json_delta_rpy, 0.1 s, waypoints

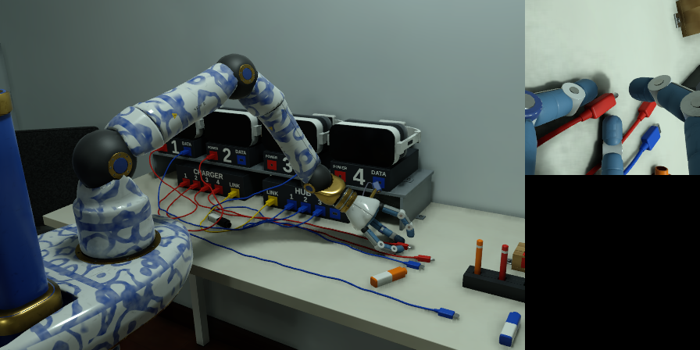R 600 -351 22, 26 -77 -58, -72 -55 42, 31, tips 0 -22 146, 21 12 147, -21 12 146. Base. Camera -521 -792 612, 75 57 -33, 58 -81 -6

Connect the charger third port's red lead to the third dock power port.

{"arm": {"position": {"x": -0.1, "y": -0.1, "z": -0.3}, "rotation": {"roll": 0.0, "pitch": 0.0, "yaw": 0.1}, "grip": 0.21, "thumb": {"thumb_x": 0.0, "thumb_y": 0.6, "thumb_z": 1.1}, "index": {"index_x": -3.0, "index_y": -1.0, "index_z": 0.0}, "middle": {"middle_x": 1.9, "middle_y": -1.1, "middle_z": 0.0}}, "base": {"forward": 0.0, "left": -0.7, "turn_left": 0.0}}
